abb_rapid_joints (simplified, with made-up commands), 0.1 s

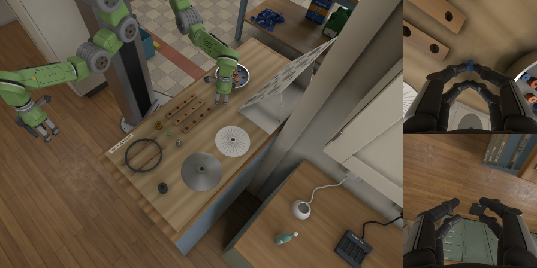R joints 102 -14 78 54 126 142 25, -2 -639 1002, 0 -14 -99, 100 -3 0, 36, tips 18 -26 146, 18 26 147, -18 26 147, -18 -26 147. L joints -35 41 8 54 135 127 92, 543 -131 908, 0 0 -100, -21 98 0, 10, tips 18 14 146, 18 -12 146, -18 -5 146, -18 6 146. Torso joints 760. Base. Camera 725 -828 1835, -18 46 -87, 92 40 2
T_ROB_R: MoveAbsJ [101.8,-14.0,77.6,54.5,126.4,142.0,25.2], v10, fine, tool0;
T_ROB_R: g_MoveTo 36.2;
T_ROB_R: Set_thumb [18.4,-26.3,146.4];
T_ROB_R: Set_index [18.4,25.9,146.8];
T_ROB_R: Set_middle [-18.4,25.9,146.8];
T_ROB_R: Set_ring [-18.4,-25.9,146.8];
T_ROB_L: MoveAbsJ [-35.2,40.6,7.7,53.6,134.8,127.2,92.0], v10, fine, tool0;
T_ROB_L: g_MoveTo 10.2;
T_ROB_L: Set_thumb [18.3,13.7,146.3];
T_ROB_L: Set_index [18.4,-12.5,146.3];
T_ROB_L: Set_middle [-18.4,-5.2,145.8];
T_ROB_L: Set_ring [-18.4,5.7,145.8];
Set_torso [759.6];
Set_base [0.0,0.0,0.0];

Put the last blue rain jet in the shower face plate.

T_ROB_R: g_MoveTo 36.0;
T_ROB_R: Set_thumb [18.4,-26.8,146.4];
T_ROB_R: Set_index [18.4,25.6,147.0];
T_ROB_R: Set_middle [-18.4,25.6,147.0];
T_ROB_R: Set_ring [-18.4,-25.6,147.0];
T_ROB_L: MoveAbsJ [-35.2,40.6,8.6,53.8,133.6,129.0,90.8], v40, fine, tool0;
T_ROB_L: g_MoveTo 0.0;
T_ROB_L: Set_thumb [18.3,1.9,141.4];
T_ROB_L: Set_index [18.4,3.9,139.6];
T_ROB_L: Set_middle [-18.4,9.5,138.6];
T_ROB_L: Set_ring [-18.4,-9.1,138.7];
Set_base [0.1,0.1,0.0];
